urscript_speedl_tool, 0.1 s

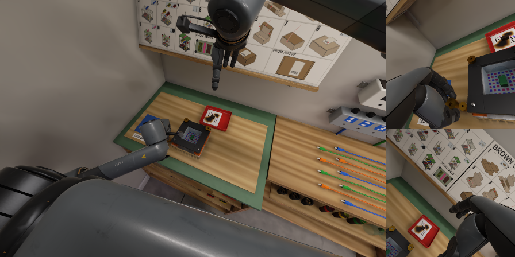R 78 258 378, 0 100 0, 28 0 96, 96, tips 17 -13 122, 29 106 123, 6 107 125, -18 107 121. L -125 583 356, 2 100 0, 12 -1 -99, 18, tips 17 -30 123, 25 -65 124, 6 -65 124, -13 -42 57. Base. Head 16 56. Camera 712, 0 83 56, 100 0 0

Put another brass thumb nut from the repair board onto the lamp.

speedl(in_tool([0.000, 0.000, 0.000, 0.00, 0.00, 0.00]), a=5) # right
rq_move(0) # right
set_thumb([0.000, 0.000, 0.000]) # right
set_index([0.000, 0.000, 0.000]) # right
set_middle([0.000, 0.000, 0.000]) # right
set_ring([0.000, 0.000, 0.000]) # right
speedl(in_tool([0.063, 0.023, 0.024, 0.03, 0.02, -1.60]), a=5) # left
rq_move(246) # left
set_thumb([0.000, 0.000, 0.000]) # left
set_index([0.000, 0.000, 0.000]) # left
set_middle([0.000, 0.000, 0.000]) # left
set_ring([0.000, 0.000, 0.000]) # left
set_base([0.000, 0.000, 0.00])
set_head([0.00, 0.00])
